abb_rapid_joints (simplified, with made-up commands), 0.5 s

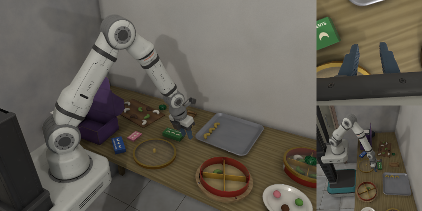R joints 33 33 119 -1 10 -15, 499 -284 82, 25 -17 -95, -31 -95 8, 32. Torso joints 519. Base. Camera -420 -696 835, 74 45 -51, 50 -87 -4
MoveAbsJ [32.9,32.9,119.1,-1.2,10.5,-14.6], v10, fine, tool0;
g_MoveTo 32.3;
Set_torso [518.7];
Set_base [0.0,0.0,0.0];

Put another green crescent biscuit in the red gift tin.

MoveAbsJ [16.9,33.9,118.5,-0.6,10.7,-7.2], v300, fine, tool0;
g_MoveTo 32.5;
Set_base [-0.2,0.0,0.0];
